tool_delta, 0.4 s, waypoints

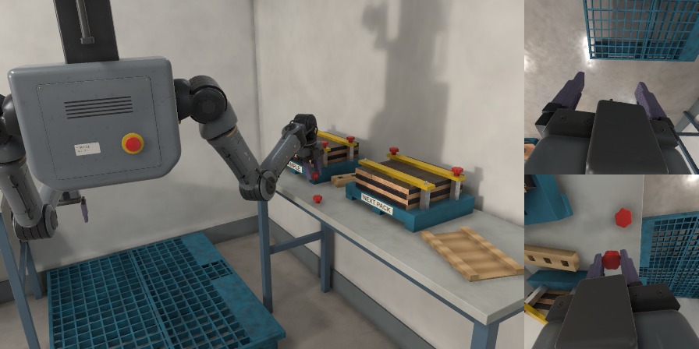R 173 552 1522, 16 98 10, -86 19 -48, 32. L -743 653 1409, 0 100 0, 95 0 30, 94. Base. Camera 1501, -2 34 94, 100 5 0

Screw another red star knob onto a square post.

R610457424521501491491 L500500500 B500500500
